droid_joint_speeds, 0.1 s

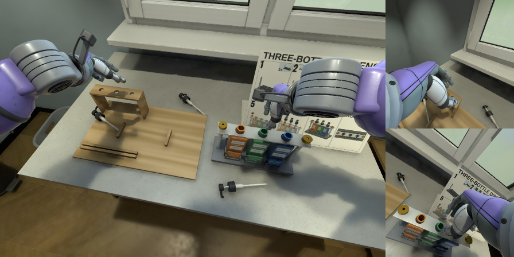R joints 106 58 -96 132 42 -85 94, 452 -184 207, 0 0 -100, 97 -25 0, 32, tips 14 23 124, 24 70 125, 6 71 125, -10 40 66. L joints 68 64 -52 119 29 -67 114, 563 246 243, 44 -44 -78, -71 -71 0, 34, tips 15 -22 125, 24 -71 125, 7 -71 125, -10 -40 66. Torso joints 457. Base. Head 3 54. Camera 148 4 573, 58 3 -81, 5 -100 0

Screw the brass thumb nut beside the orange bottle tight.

[0.14, -0.04, -0.24, -0.11, 0.05, 0.87, -0.94, 0.66, 0.000, 0.000, 0.000, 0.000, 0.000, 0.000, 0.000, 0.000, 0.000, 0.000, 0.000, 0.000, -0.01, 0.00, 0.00, -0.01, -0.01, 0.01, 0.00, 0.64, 0.000, 0.000, 0.000, 0.000, 0.000, 0.000, 0.000, 0.000, 0.000, 0.000, 0.000, 0.000, 0.003, 0.000, 0.000, 0.00, 0.00, 0.00]
